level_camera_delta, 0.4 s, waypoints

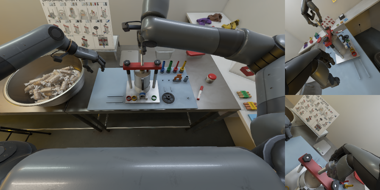R 1 307 453, 1 100 1, -18 -1 98, 21, tips 15 26 123, 25 66 125, 6 62 123, -13 41 57. L -261 420 428, 0 100 0, -95 0 -32, 42, tips 17 -17 123, 26 -77 124, 6 -76 124, -13 -41 66. Base. Head 0 58. Camera 653, 0 85 52, 100 0 0

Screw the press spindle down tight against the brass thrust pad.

R499500500500500500485t506518495i499491497m500494498r500500500 L500500500500500500499t500500500i500500500m500500500r500500499 B500500500
